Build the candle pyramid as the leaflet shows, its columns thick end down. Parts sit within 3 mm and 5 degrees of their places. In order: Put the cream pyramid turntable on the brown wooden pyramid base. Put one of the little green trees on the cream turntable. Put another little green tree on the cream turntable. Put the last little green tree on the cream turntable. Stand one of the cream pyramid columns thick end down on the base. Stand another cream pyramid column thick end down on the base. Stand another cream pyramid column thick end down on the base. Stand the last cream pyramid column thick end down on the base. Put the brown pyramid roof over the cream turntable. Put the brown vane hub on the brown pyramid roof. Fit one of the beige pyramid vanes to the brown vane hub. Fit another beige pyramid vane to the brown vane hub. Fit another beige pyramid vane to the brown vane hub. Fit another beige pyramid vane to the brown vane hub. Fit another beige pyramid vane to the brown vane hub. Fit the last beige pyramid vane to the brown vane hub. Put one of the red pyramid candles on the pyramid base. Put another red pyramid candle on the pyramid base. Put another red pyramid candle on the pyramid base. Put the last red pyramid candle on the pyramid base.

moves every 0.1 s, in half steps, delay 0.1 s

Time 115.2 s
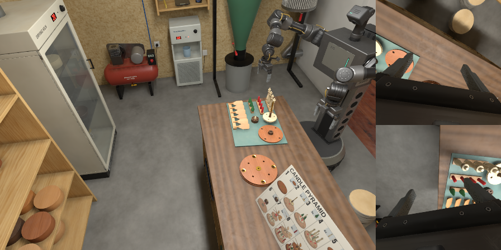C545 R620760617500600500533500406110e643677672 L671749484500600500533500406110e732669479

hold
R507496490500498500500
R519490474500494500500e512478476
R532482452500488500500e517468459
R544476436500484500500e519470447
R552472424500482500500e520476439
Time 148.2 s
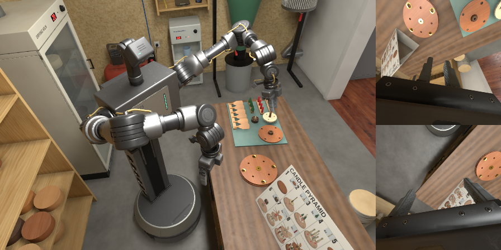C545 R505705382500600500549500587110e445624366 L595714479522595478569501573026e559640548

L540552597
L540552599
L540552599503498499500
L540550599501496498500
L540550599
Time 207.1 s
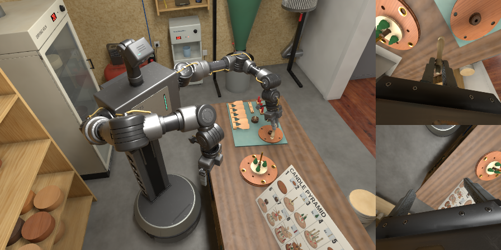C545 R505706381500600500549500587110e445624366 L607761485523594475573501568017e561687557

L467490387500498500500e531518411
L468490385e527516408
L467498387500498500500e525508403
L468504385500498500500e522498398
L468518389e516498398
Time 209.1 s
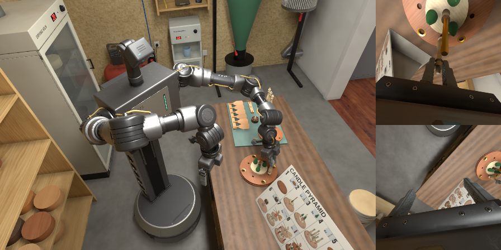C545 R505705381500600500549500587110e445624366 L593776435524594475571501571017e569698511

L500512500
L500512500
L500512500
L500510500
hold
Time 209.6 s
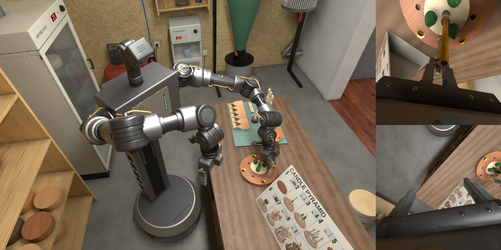C545 R505705381500600500549500587110e445624366 L593779435524594475571501571017e569699511

L498502499500500500512
hold
hold
hold
hold
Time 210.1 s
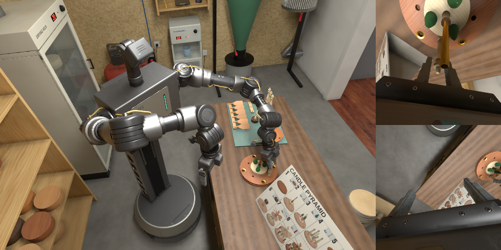C545 R505705381500600500549500587110e445624366 L593780435524594475571501571029e569700511

hold
hold
L499500502
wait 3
L499486502
L499468502
L499444502
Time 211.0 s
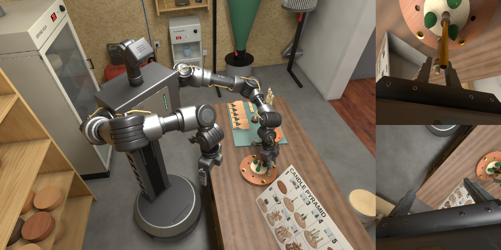C545 R505705381500600500549500587110e445624366 L593779435524594475571501571029e569700511

L502430507
L509426530500498500500e509456530
L516434562500494500500e507456557
L522454589500490500500
L527472605500488500500
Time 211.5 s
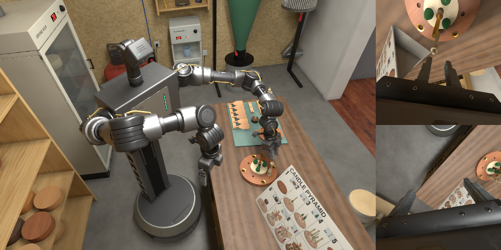C545 R504706381500600500549500587110e445624366 L595763441525594476570501572029e571691518

L529488612500484500500
L530494615500480500500
L529500614502480501500
L531500613502480501500
L529502612500478500500
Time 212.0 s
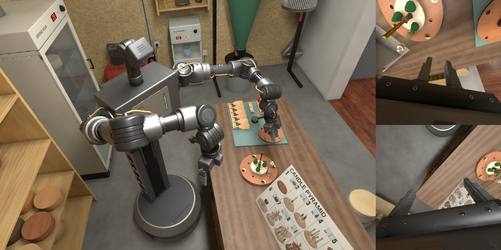C545 R505705381500600500549500587110e445624366 L602759469528594479558500581029e567687541

L530500617500478500500
L528500616500478500500
L530500615500480500500
L529502612500480500500
L530500615500478500500
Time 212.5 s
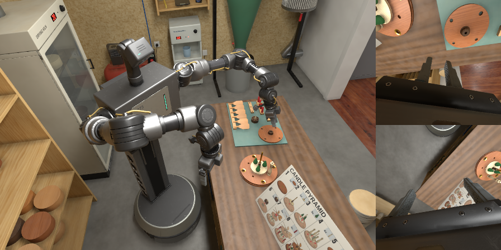C545 R505705381500600500549500587110e445624366 L610760498531594485543500590029e560683560

L529500614500478500500
L530500617500478500500
L529500614500480500500
L530500617500478500500
L528500616502478501500
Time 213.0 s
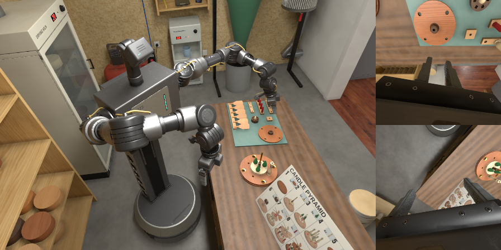C545 R505705381500600500549500587110e445624366 L617760526533594491525501597029e552678573

L529500614502478501500
L529500614501480498500
L529502612501480498500
L530502617501482498500
L529506614500484500500
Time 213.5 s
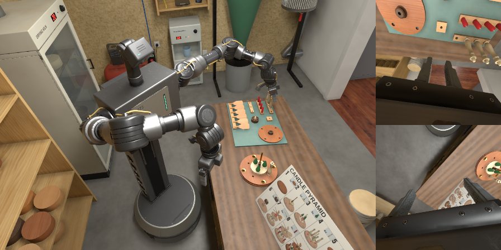C545 R505705381500600500549500587110e445624366 L625760555534594497507500600029e547675579

L526516603500490500500
L520528582502494501500
L513532550
L507530525
L502520507
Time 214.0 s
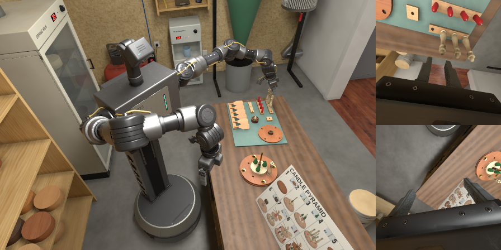C545 R505705381500600500549500587110e445624366 L631765578534594500499500600029e549678576

hold
hold
hold
hold
L498510499
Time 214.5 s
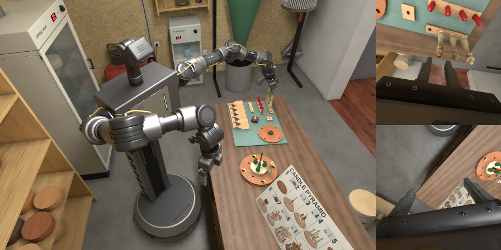C545 R504705381500600500549500587110e445624366 L631768579534594500499500600029e549679576

L498522499
L499534497
L498536499
L498534499
L500530500
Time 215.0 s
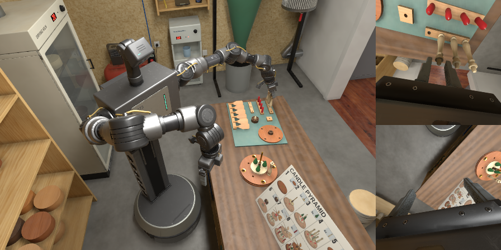C545 R505705381500600500549500587110e445624366 L631774579534594500499500600029e550681574

L500524500
L498516499
L500506500
L500504500
hold
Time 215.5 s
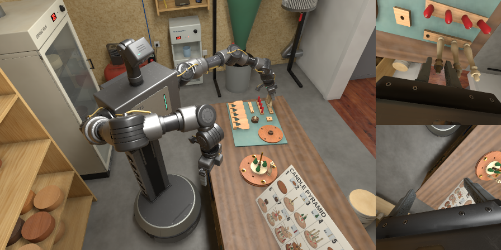C545 R505705381500600500549500587110e445624366 L631779579534594500499500600029e551684573

L498500499
hold
L500498500500498500471
hold
hold
hold
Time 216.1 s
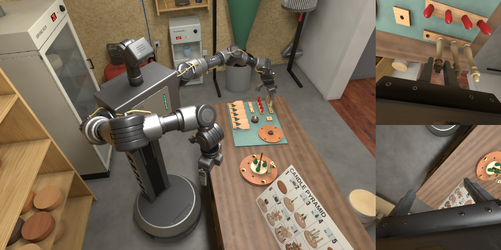C545 R505705381500600500549500587110e445624366 L631779579534594501498500600019e552684572

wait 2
L498496499
L498488499
L500480500
L500478500
L500482500
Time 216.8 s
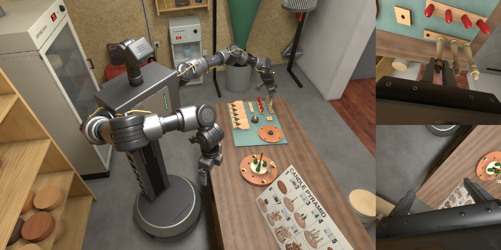C545 R505705381500600500549500587110e445624366 L631777579534594501498500600018e551683573

hold
hold
hold
L499480497500502500500
L496454494
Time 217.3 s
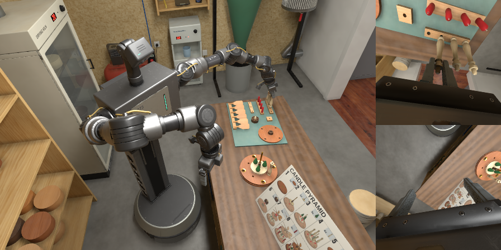C545 R505705381500600500549500587110e445624366 L631775579534594501498500600018e551682574

L488424484500508500500
L479410466499516497500
L468414442499526497500
L459432424499532496500
L455458412499538496500
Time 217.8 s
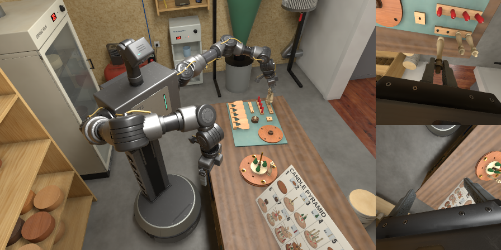C545 R504705381500600500549500587110e445624366 L626756570536593496511500599018e545673581

L450474406498540493500
L448488406494540492500
L446492405493538489500e472488522
L446496407493538489500
L445496404492538487500
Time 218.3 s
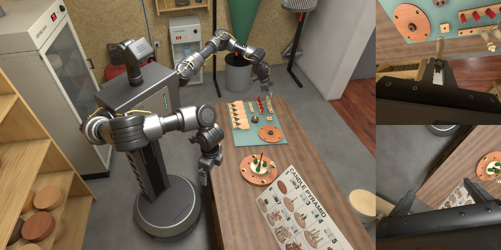C545 R505705381500600500549500587110e445624366 L614751548539590482543500590018e537666588

L442500406490538486500
L440500405488536486500
L437502402488536486500
L434502397487534487500
L433504395487534489500
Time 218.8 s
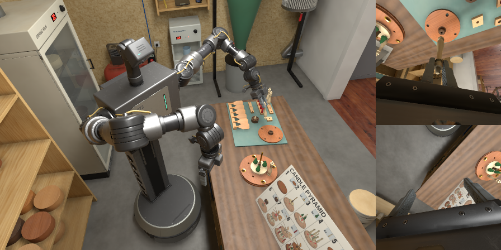C545 R505705381500600500549500587110e445624366 L599751524541583462569499573018e533664591

L433506395487532489500
L437508396489530490500
L436510398490528493500
L437512396492526498500
L438516398496522499500
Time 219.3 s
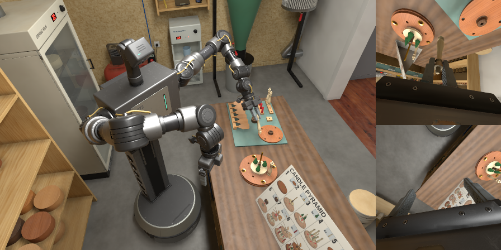C545 R505705381500600500549500587110e445624366 L583753498535575444585499553018e537668588

L441518395500518500500
L444520394502514501500
L449522397507510504500
L451524396511508506500
L458528394515502507500e576558380
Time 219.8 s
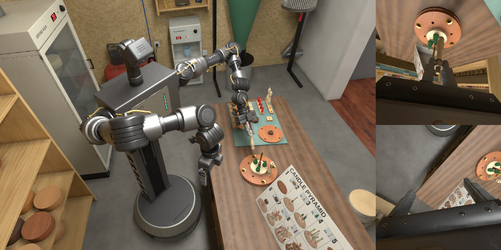C545 R505705381500600500549500587110e445624366 L569758472526577442591500541018e550680574

L467530395517496507500e574552356
L480532397520488509500e570540335
L493536403522480511500e553530322
L507534412522472511500
L517532426522468511500
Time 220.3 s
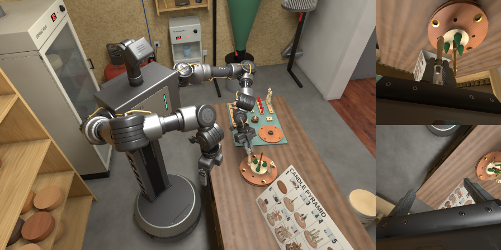C545 R505705381500600500549500587110e445624366 L563766446524587456587501549018e567692538

L525530441519466512500
L530528453515468511500
L524528470511476510500
L516526484506484506500
L506516494
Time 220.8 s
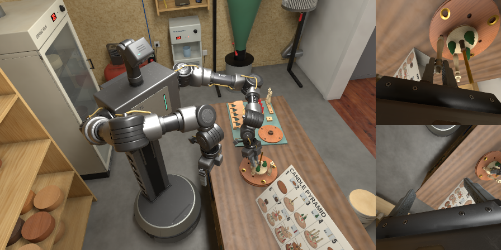C545 R505706381500600500549500587110e445624366 L569774434524594475572500569018e570695509

L503506499
hold
hold
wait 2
L499502502
L499504502
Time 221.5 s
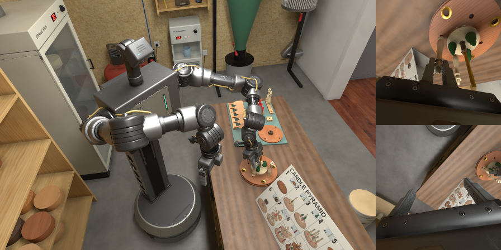C545 R505705381500600500549500587110e445624366 L570775433524594476571500570018e569696507

L499508502
L499510502
L500512500
L500512500
L500512500
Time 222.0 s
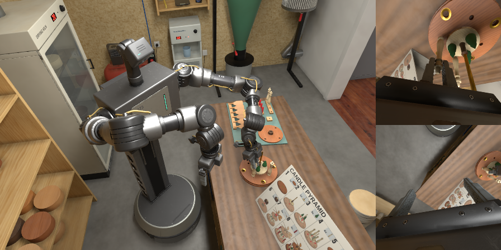C545 R505705381500600500549500587110e445624366 L570777434524594476571500570018e569697508

L500510500
hold
L498502499501498498511
hold
hold
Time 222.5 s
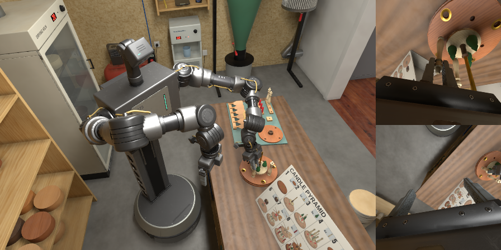C545 R505705381500600500549500587110e445624366 L570779434524594476571500571018e569699507

hold
hold
hold
L500486500
L500468500
L500444500500500500503
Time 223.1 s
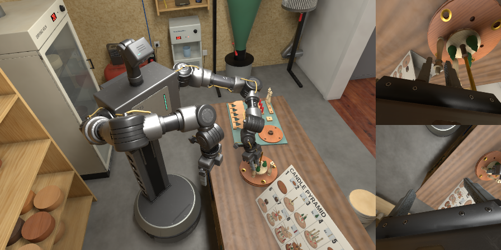C545 R505705381500600500549500587110e445624366 L570779434525594476571500571029e569698507

L503428505e514438502
L509414524e516408516
L518412548e514410547
L528430576e507438582
L537454596e499466602
